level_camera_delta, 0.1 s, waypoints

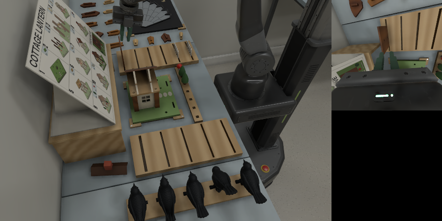R -175 604 878, -24 97 -1, 96 23 16, 15. Base. Camera 763, -1 77 63, 100 2 0

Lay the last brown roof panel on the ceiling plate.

R468517524502493473500 B500500500
